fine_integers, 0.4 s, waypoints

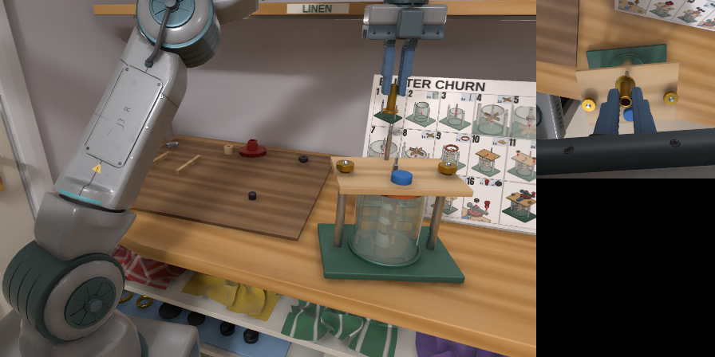R 364 -422 282, -1 0 -100, 14 -99 0, 13. Base. Camera -259 -333 390, 89 17 -42, 19 -98 0
36412,-42220,28152,31326,2144,-116,1296,0,0,0

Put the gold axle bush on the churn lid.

35315,-42542,26906,31313,2136,-127,23,3,3,2
